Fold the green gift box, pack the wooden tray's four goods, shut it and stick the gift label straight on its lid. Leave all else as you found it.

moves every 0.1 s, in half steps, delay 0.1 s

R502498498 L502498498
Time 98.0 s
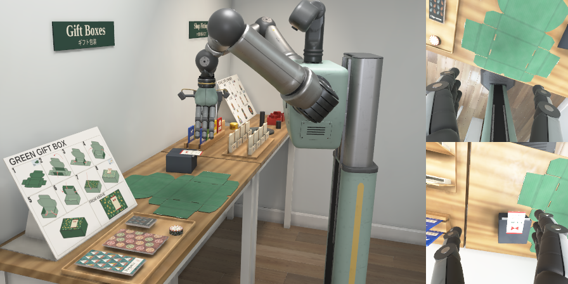C514 R497608751501600500493500400126t500425645i523574647m500574647r477574647e559510784 L497592650500600500508500600126t500576645i523426647m500426647r477426647e510506577

B497503496
B489511487
B479521475
B470531464
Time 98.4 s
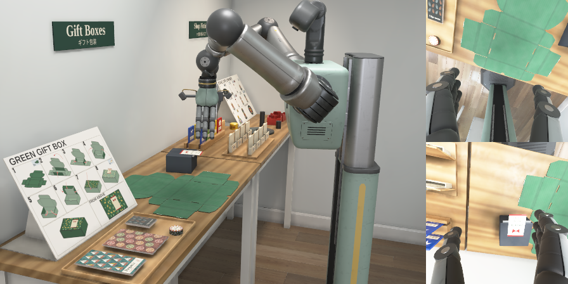C514 R501609751502600499490499400126t500425645i523574647m500574647r477574647e563510782 L498593650500600499510501599126t500576645i523426647m500426647r477426647e510506577

B463539456
B460542452
B460543451
B464539455
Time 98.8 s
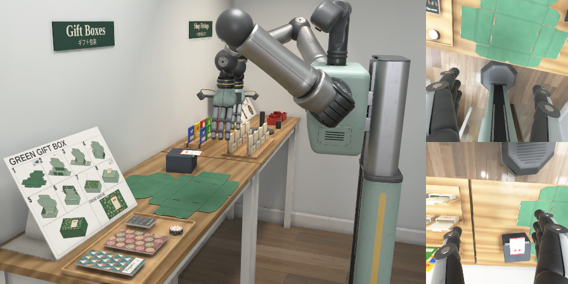C514 R531608743501600500477500403126t500425645i523574647m500574647r477574647e593510769 L515592644499600500524500597126t500576645i523426647m500426647r477426647e515506571

B469533461
B476525470
B485515481
hold
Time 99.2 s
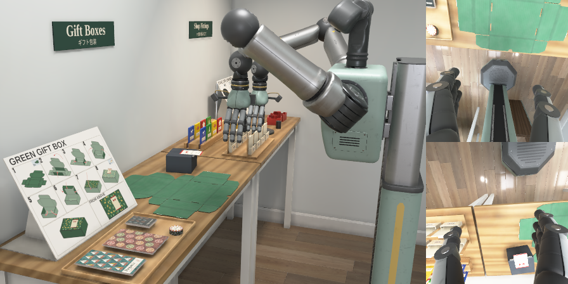C514 R552608736501600500467500406126t500425645i523574647m500574647r477574647e619510752 L525592639500600500534500594126t500576645i523426647m500426647r477426647e518506566

hold
hold
hold
hold
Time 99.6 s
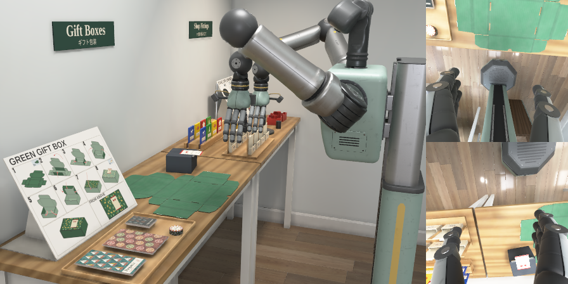C514 R552609737501600499466500406126t500425645i523574647m500574647r477574647e621510751 L524593640500600500534500594126t500576645i523426647m500426647r477426647e518506566

hold
hold
hold
hold
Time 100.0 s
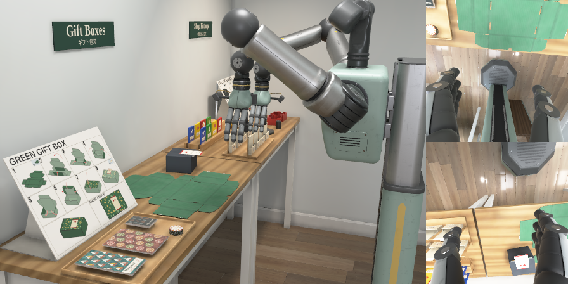C514 R553608736501600499466500406126t500425645i523574647m500574647r477574647e622510751 L525592639500600500534500594126t500576645i523426647m500426647r477426647e518506566

hold
R502496496 L502496496
R502484496e496488500 L502486496e500488502
R502468498e496470500 L502470496e498472502
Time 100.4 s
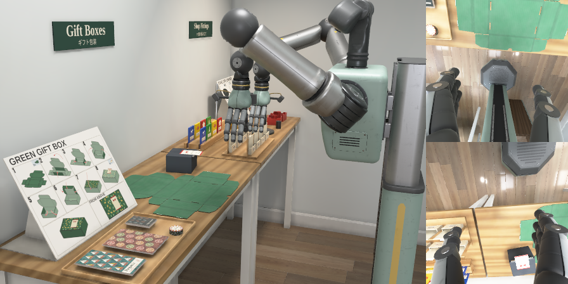C514 R553608736501600499466500406126t500425645i523574647m500574647r477574647e622510751 L525592640500600500534500594126t500576645i523426647m500426647r477426647e518506566

R500454498e496456500 L502456498e500460502
R502448496e496454498 L502448498e502456500
R502450496e498456498 L500450498e502456500
R502454498e496456498 L500454496e500458500
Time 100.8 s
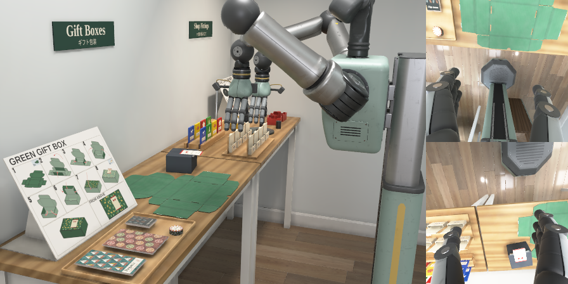C514 R553598736501600499466500406126t500425645i523574647m500574647r477574647e622502751 L525582640500600500534500594126t500576645i523426647m500426647r477426647e519498566

R500460498e494458499 L502460496e498462502
R500470498e492464501 L502470498e494466503
R502484496e492480503 Le496482504
hold
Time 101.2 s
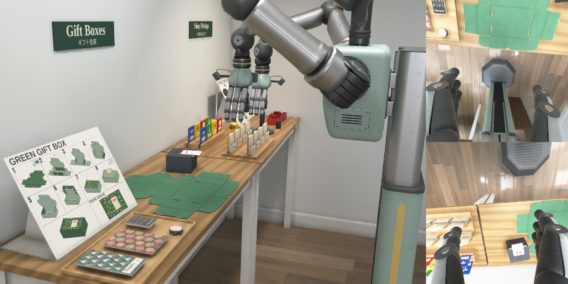C514 R553591736501600499466500406126t500425645i523574647m500574647r477574647e622493751 L525574640500600500534500594126t500576645i523426647m500426647r477426647e518489566

hold
R500496498
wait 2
R502498498
R504498502500502502500
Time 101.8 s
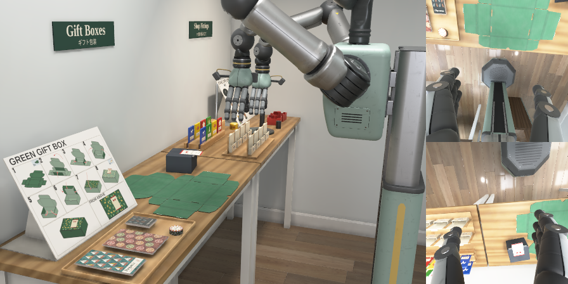C514 R553591736501600499466500406126t500425645i523574647m500574647r477574647e622493751 L525575640500600500534500594126t500576645i523426647m500426647r477426647e518488566

R505496509
R509496513498504502500
R511496517498506504500e518504504
R512498521497506506500e526506504
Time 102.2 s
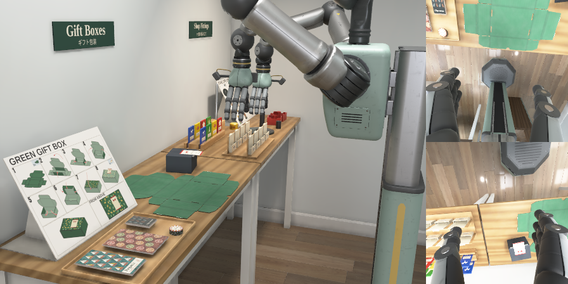C514 R553590738500600498464498407126t500425645i523574647m500574647r477574647e624494752 L525575640500600500534500594126t500576645i523426647m500426647r477426647e518488566

R514498525495508506500e529512509
R516500528495508508500e535520511
R517504530493508507500e537522511
R520508528491510507500e539526512
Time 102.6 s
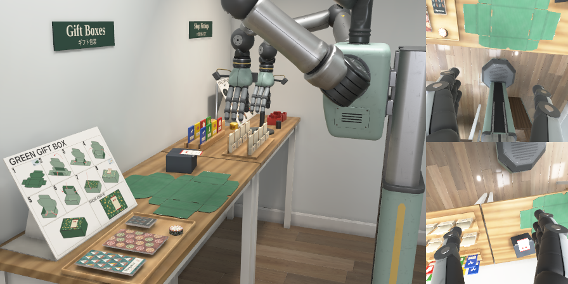C514 R556591744495600495459494409126t500425645i523574647m500574647r477574647e632497754 L525575640500600500534500594126t500576645i523426647m500426647r477426647e518488566

R518510526491510509500e541532512
R518514524491508509500e543538512
R518518520489506511500e541544512
R515526513487506511500e541552514
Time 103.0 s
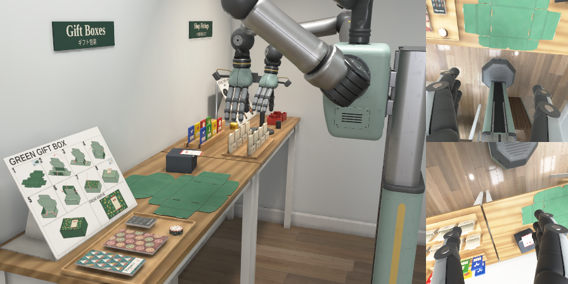C514 R560593750488599489454484413126t500425645i523574647m500574647r477574647e642504757 L525575640500600500534500594126t500576645i523426647m500426647r477426647e518488566

R511532509485506511500e535560515
R506536501485504511500e529566515
R501540492485500513500
R493542483483496513500e515572511
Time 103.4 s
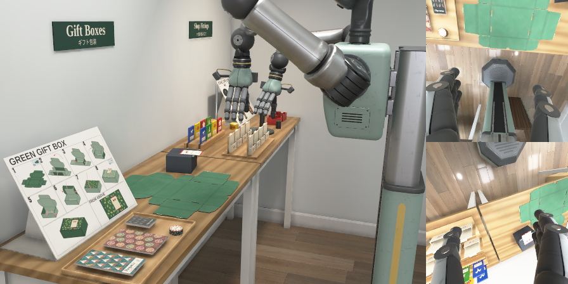C514 R561600752479595478453471417126t500425645i523574647m500574647r477574647e650518760 L525575640500600500534500594126t500576645i523426647m500426647r477426647e518488566

R486544473483492513500e507578513
R481546464485488513500e493582509
R472546455485484513500e487580509
R465544445485482513500e473582510
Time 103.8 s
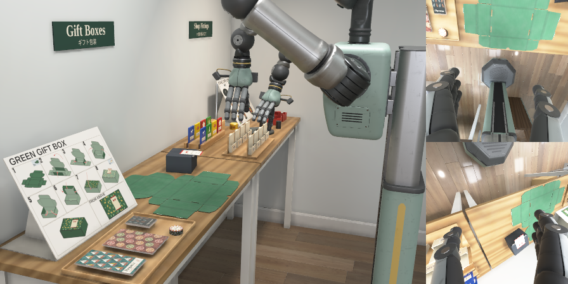C514 R558610747471589465461456419126t500425645i523574647m500574647r477574647e652534762 L525574640500600500534500594126t500576645i523426647m500426647r477426647e518488566

R460540436487478513500e463576507 L500498496
R448532427489474515500e449568505
R447532421491470515500e440566503
R447526419493468513500e432556500
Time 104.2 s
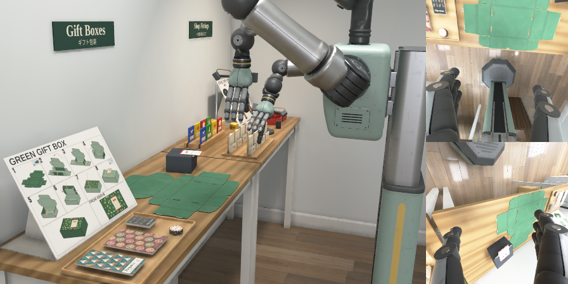C514 R549620734470582451479444420126t500425645i523574647m500574647r477574647e644550763 L525575640500600500534500594126t500576645i523426647m500426647r477426647e518488566

R447520415497466514500e422544499
R447514415501464514500e416532496
R451510415503460514500e410520494
R453506415505458514500e409512490
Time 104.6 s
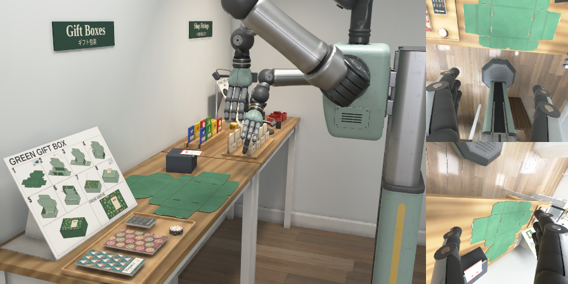C514 R537625716476577441506440420126t500425645i523574647m500574647r477574647e628559763 L525575640500600500534500594126t500576645i523426647m500426647r477426647e518488566

R459504422507460513500e407500488
R462502428511460511500e405490483
R466500437515460511500e407476482
R469500445517460512500e412468478
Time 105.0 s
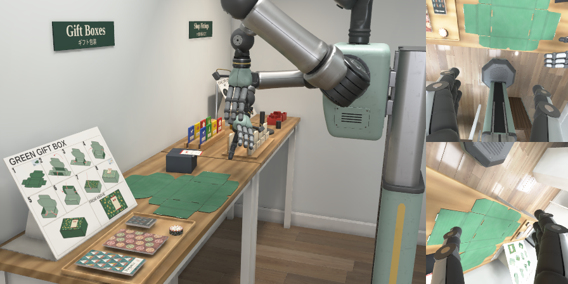C514 R528626701486577438533445423126t500425645i523574647m500574647r477574647e608560761 L525575640500600500534500594126t500576645i523426647m500426647r477426647e518488566

R474498457519462512500e418462477
R477496468521462510500e422454473
R478496478521464510500e426452471
R479494486523466510500e432450470
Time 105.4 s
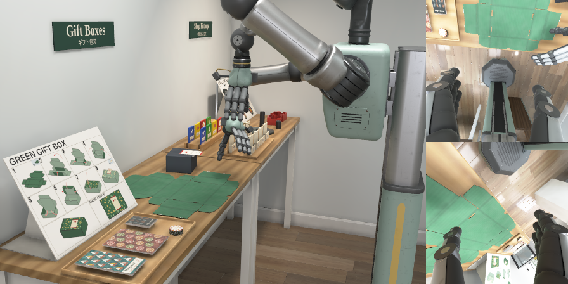C514 R521627690498585448563461433126t500425645i523574647m500574647r477574647e590551756 L525575640500600500534500594126t500576645i523426647m500426647r477426647e518488566

R480492496525468508500e439444466
R480490504526472506500e445444463
R479488512526474506500e453444468
R482486518526476506500e461446466
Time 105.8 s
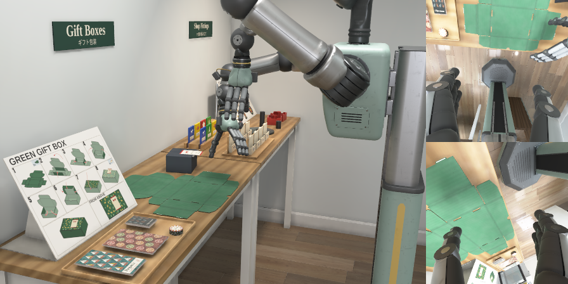C514 R516626689503593464580476445126t500425645i523574647m500574647r477574647e578539749 L525575639500600500534500594126t500576645i523426647m500426647r477426647e518488566

R482484522524478506500e467446467
R484484525522482506500e473454469
R484482525522484504500e476458472
R486482523520486504500e478462472
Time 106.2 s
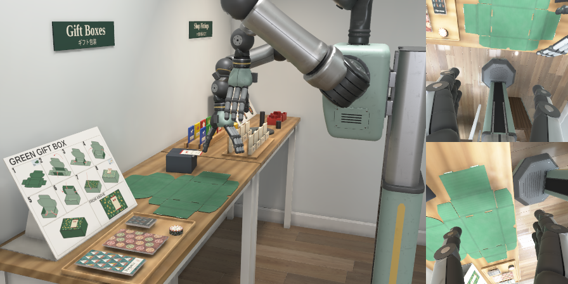C514 R512623695504598481589488456126t500425645i523574647m500574647r477574647e571528743 L525575639500600500534500594126t500576645i523426647m500426647r477426647e518488566

R488482521518488504500e482468474
R490484519514490503500e488472479
R492486517512492501500e490476481
R495488514510496501500e491484485
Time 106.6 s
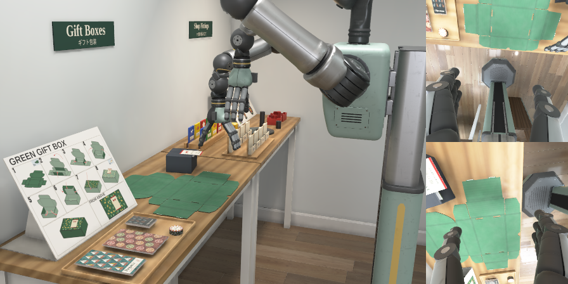C514 R509620700502600494593496464126t500425645i523574647m500574647r477574647e568520738 L525575639500600500534500594126t500576645i523426647m500426647r477426647e518488566

R497492508506498501500e493490489
R502496504
R502496500
hold
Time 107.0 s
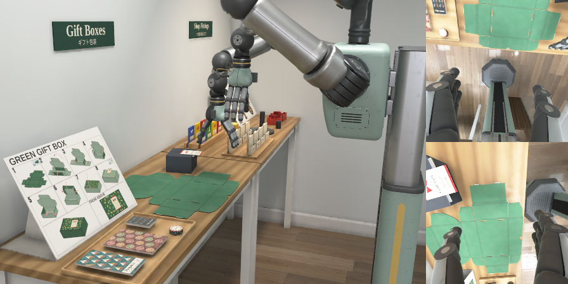C514 R508618703502600499594498466126t500425645i523574647m500574647r477574647e567517736 L525574639500600500534500594126t500576645i523426647m500426647r477426647e518488566

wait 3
R502498496
hold
R504498498
hold
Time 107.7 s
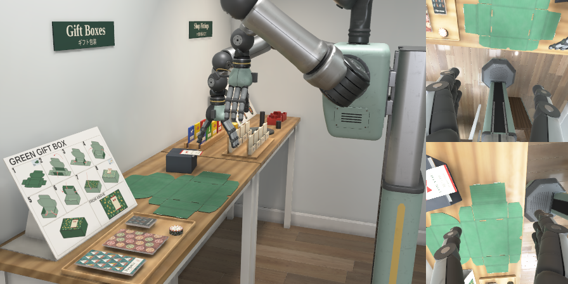C514 R508618702502600499594498466126t500425645i523574647m500574647r477574647e567517736 L525575639500600500534500594126t500576645i523426647m500426647r477426647e518488566

hold
R500514500 L475532492500478500500e496504498
R500532500502500502500 L445566483500456500500e484524497
R498542500 L432580480500446500500e470544495
